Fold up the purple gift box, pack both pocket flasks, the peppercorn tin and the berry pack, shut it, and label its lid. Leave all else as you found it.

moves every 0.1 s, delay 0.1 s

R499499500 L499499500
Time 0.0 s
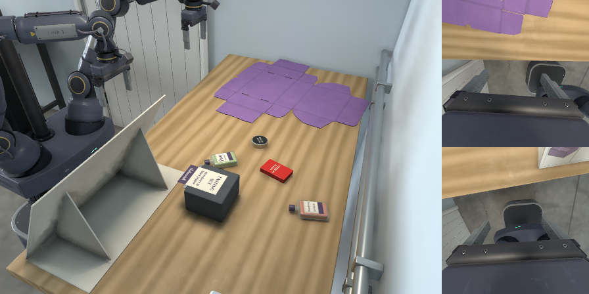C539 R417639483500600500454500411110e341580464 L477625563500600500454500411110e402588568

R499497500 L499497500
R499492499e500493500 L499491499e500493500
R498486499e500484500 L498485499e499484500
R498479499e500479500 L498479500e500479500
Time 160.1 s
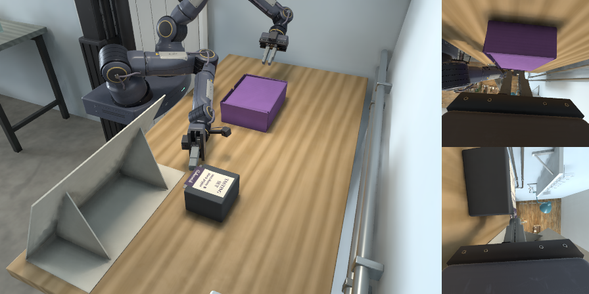C539 R483657416494507400499400493000e486640552 L547643558466553422592500460013e504567618

hold
R499497499
R499493499
R499492500
R499492500
R500489499
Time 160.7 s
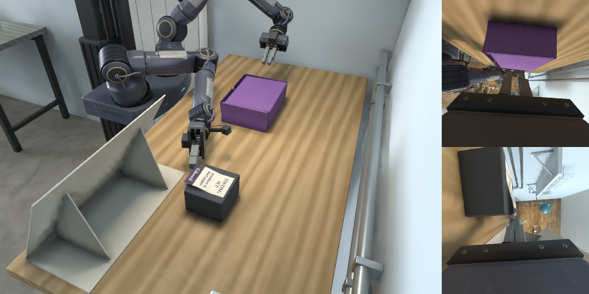C539 R483654416494507400499400493000e486637552 L547643558466553422592500460013e504567618

R502486498
R504483498
R505481497
R504481497
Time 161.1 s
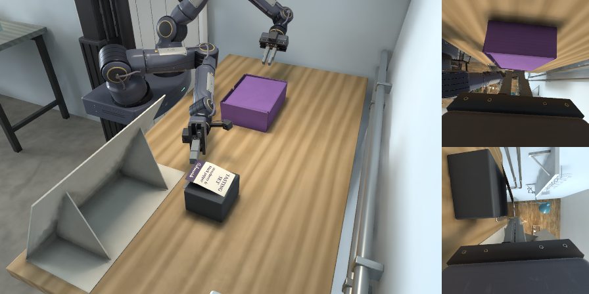C539 R484648416494507400499400493000e487630551 L547643558466553422592500460013e504567618

R503484498
R501490499
hold
hold
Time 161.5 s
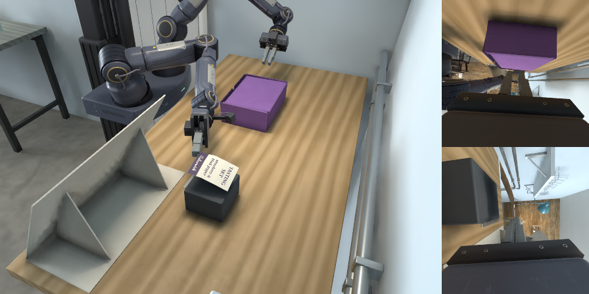C539 R486642415494507400499400493000e487625550 L547643558466553422592500460013e504567618

hold
hold
R502498503500508499500
R505497507501515499500
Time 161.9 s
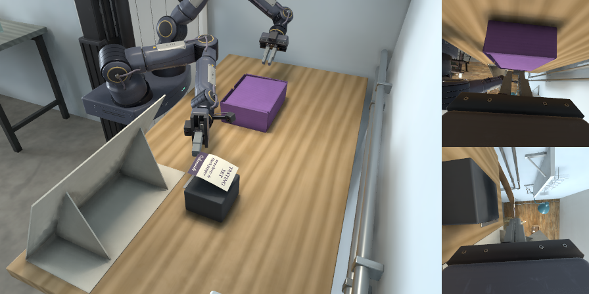C539 R485642415492507401499400493000e487619549 L547643558466553422592500460013e504567618

R507495509502518499500
R505496509502518499500
R505497509502518499500
R505498509501518499500
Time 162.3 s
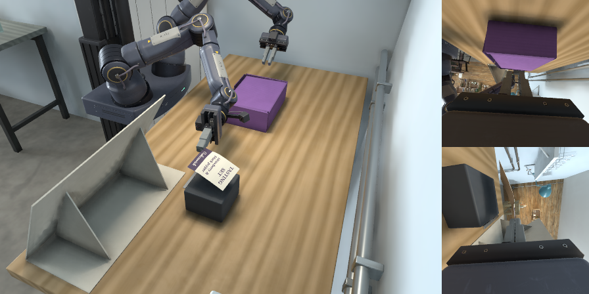C539 R489641419466510406495400491000e485601540 L547643558466553422592500460013e504567618

R506498510501518499500
R506500510502518499500
R506501510502518499500
R506501511501519499500
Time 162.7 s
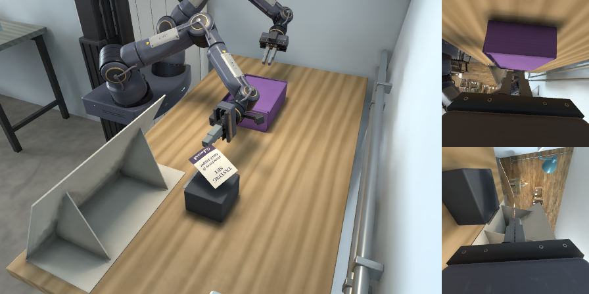C539 R493641424440513421491401490000e486602529 L547643558466553422592500460013e504567618

R506502511501518499500
R506504510501518500500
R506504511501518500500
R506505511501517499500
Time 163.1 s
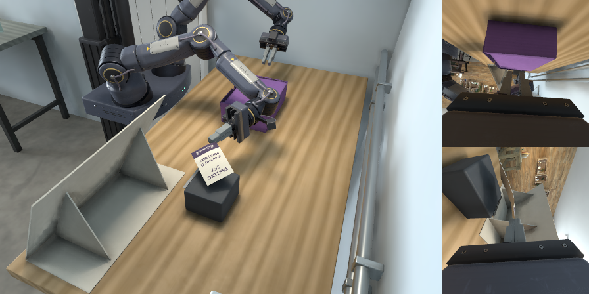C539 R496642428423515438488401491000e488611515 L547643558466553422592500460013e504567618

R503511507501511499500
R499517502
R498519501
R498519502
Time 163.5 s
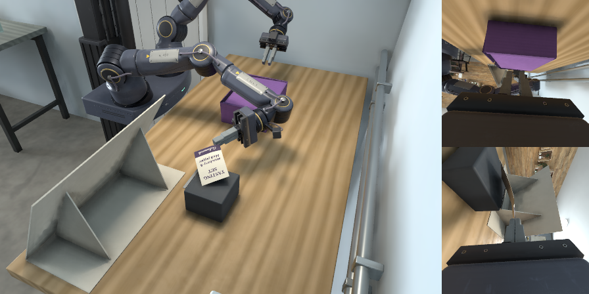C539 R497649431415516449486401492000e488618509 L547643558466553422592500460013e504567618

R498518501
R498514501
R499508501
hold
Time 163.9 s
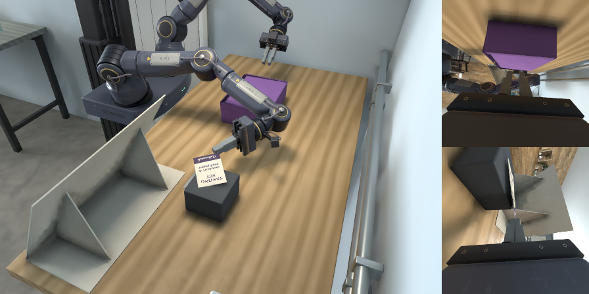C539 R497655431415516449486401492000e489622509 L547643558466553422592500460013e504567618

hold
hold
R499499500500500500528
hold
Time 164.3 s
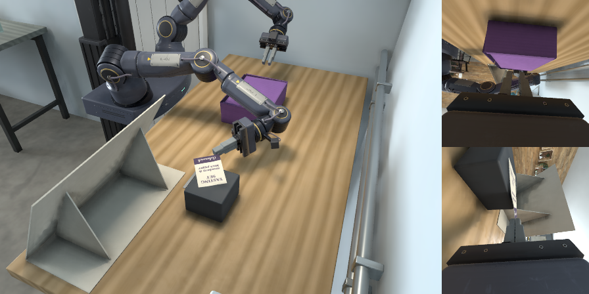C539 R497655431416516449486401492000e489622509 L547643558466553422592500460013e504567618

hold
hold
hold
hold
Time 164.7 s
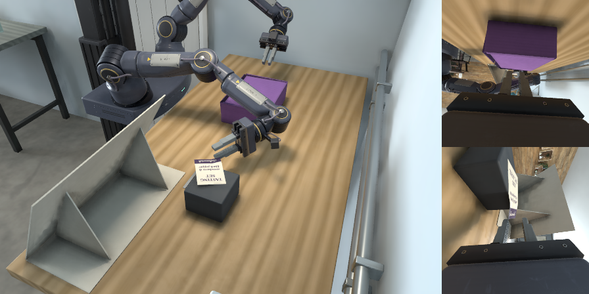C539 R497655431415516449486401492028e489622508 L547643558466553422592500460013e504567618

R498499504
R496499511
R495498511502494499517
R494498503505483498500
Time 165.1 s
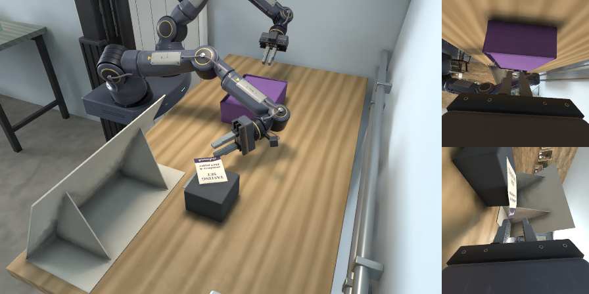C539 R496655434418517446486401490028e489618515 L547643558466553422592500460013e504567618

R494497497507476497500
R494497496508474496500
R495497496508473496500
R495497496508473496500
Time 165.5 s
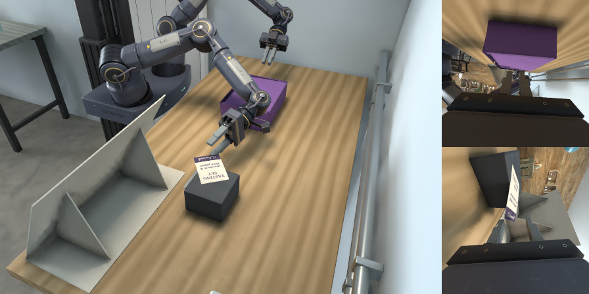C539 R494654433444528422488404475045e485600533 L547643558466553422592500460013e504567618

R496497497508473496500
R496497498508474496500
R496498499508474497500
R496498499508473497500
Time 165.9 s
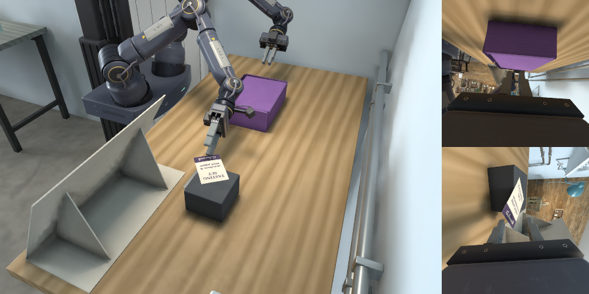C539 R493653432480540411497408460045e477586543 L547643558466553422592500460013e504567618

R496498499508473496500
R496497500508474496500
R497498502506480497500
R499499502503490498500
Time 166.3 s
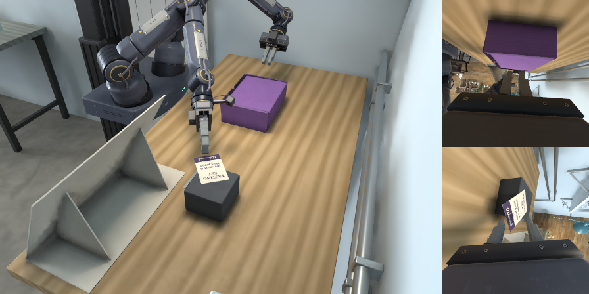C539 R491652432514550414508413451045e474586551 L547643558466553422592500460013e504567618

hold
hold
R499499499500500500500
hold
hold
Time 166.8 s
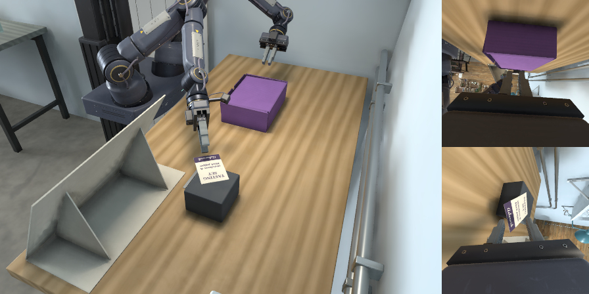C539 R491652432517550415509413451045e475587551 L547643558466553422592500460013e504567618

R499500500
R499501500500499500500
R500505497500496500500
R501510493500493500500
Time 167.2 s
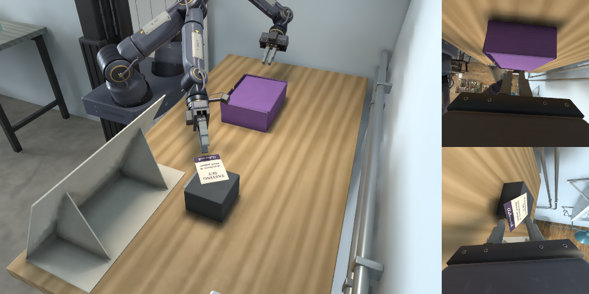C539 R491653432519550416511413451045e476590552 L547643558466553422592500460013e504567618

R502510491
R502507491500498500500
R502504492
R500502494
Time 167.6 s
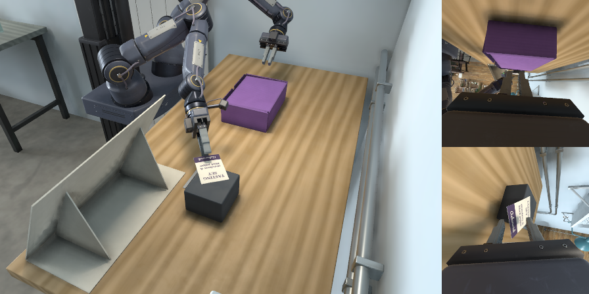C539 R492657428523550416513413452045e481598549 L547643558466553422592500460013e504567618

R500501498
hold
hold
R499500500500500499460
R499500499500500499460
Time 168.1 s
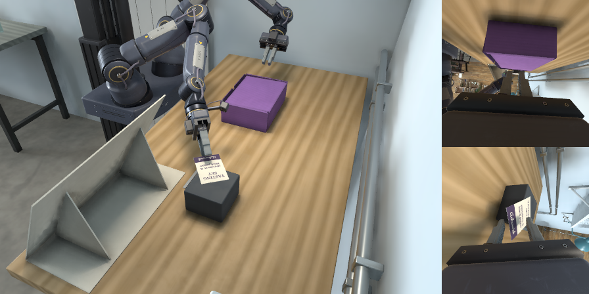C539 R493657427523550417513413452045e482598549 L547643558466553422592500460013e504567618

R499499499500500500460
R499499500
R499499500500500500469
hold
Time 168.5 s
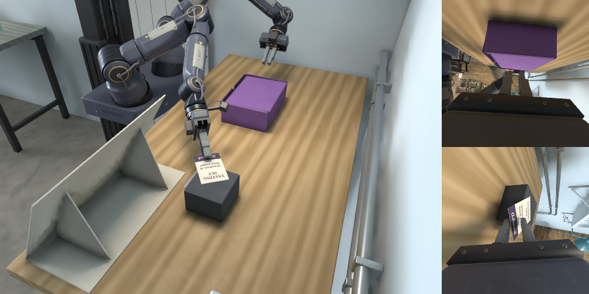C539 R493657427523550417513413452009e482598549 L547643558466553422592500460013e504567618

R499501500
hold
hold
hold
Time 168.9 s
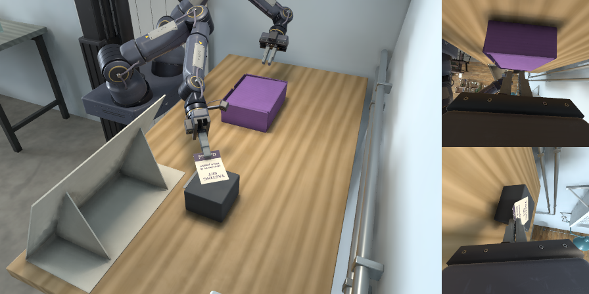C539 R493655427523548415512412454000e482600549 L547643558466553422592500460013e504567618

hold
hold
R498497502
R498487501
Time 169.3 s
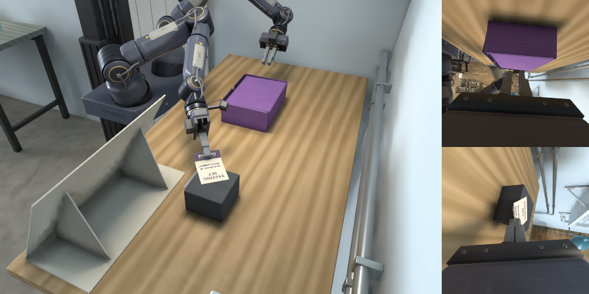C539 R493655427523548415512412454000e482599549 L547643558466553422592500460013e504567618

R499476500
R500471496
R501468491
R502466490
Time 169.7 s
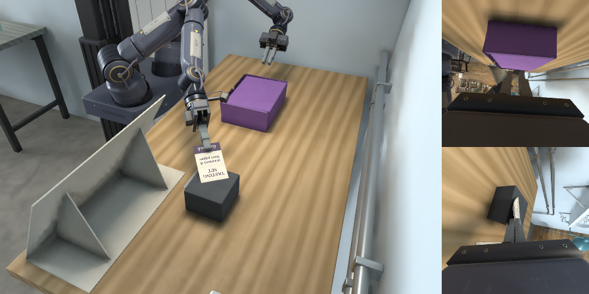C539 R493645426523550416513413452000e472579543 L547643558466553422592500460013e504567618

R504458498
R506452508500499500500e430438470
R512463529501495501500
R517482549503490502500
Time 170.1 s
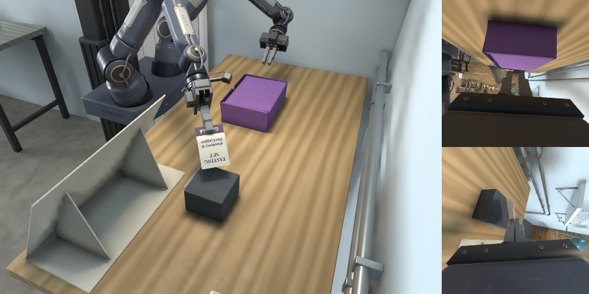C539 R496627427524550417514414452000e445555534 L547643558466553422592500460013e504567618

R520491559503486503500
R520494562504484503500
R520496561504483503500
R520497562504483503500
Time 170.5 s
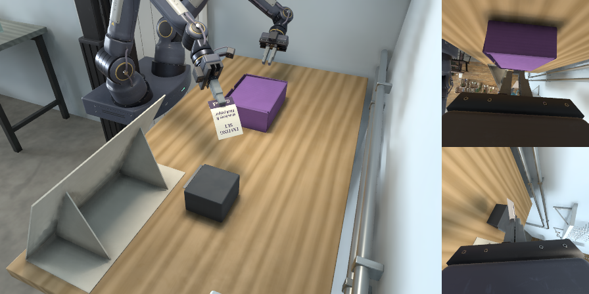C539 R505623453539556427529417452000e427548535 L547643558466553422592500460013e504567618

R521499563504483503500
R521501561504483503500
R523504562504483503500
R523506560504483503500
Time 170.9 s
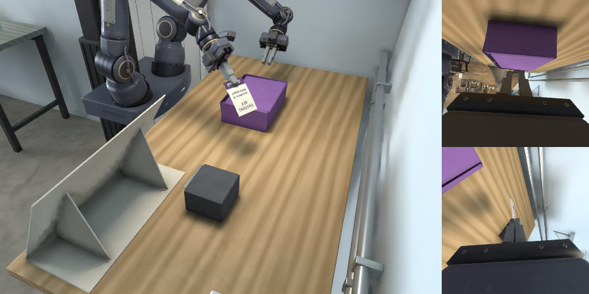C539 R515622480554562442545421457000e419546532 L547643558466553422592500460013e504567618

R523508562505482504500
R522508560505483504500
R523508561504483503500
R522508559504483503500
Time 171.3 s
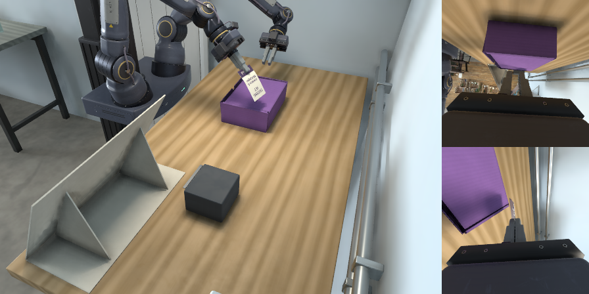C539 R526626507562568462559427466000e423547532 L547643558466553422592500460013e504567618

R513505538503489502500
R504501512
hold
hold
